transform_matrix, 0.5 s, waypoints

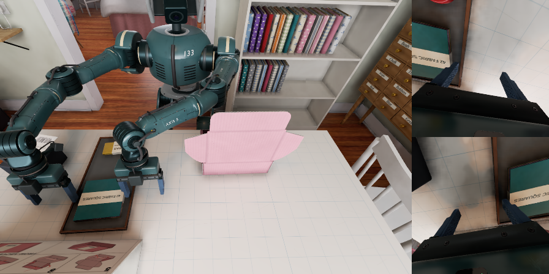R 674 -270 33, 20 3 -98, -17 98 0, 95. L 627 -14 35, 21 4 -98, -18 98 0, 95. Base. Camera 882 180 584, -68 -3 -74, -8 100 3
right matrix: -0.965 -0.173 0.196 0.674 -0.169 0.985 0.034 -0.270 -0.199 0.000 -0.980 0.033; gripper: 0.095
left matrix: -0.962 -0.178 0.207 0.627 -0.174 0.984 0.036 -0.014 -0.211 -0.001 -0.978 0.035; gripper: 0.095
base: 0.000 0.000 0.000

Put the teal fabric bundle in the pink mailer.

right matrix: -0.965 -0.173 0.197 0.671 -0.169 0.985 0.034 -0.253 -0.200 0.000 -0.980 0.026
left matrix: -0.962 -0.177 0.209 0.629 -0.174 0.984 0.035 -0.030 -0.212 -0.003 -0.977 0.028
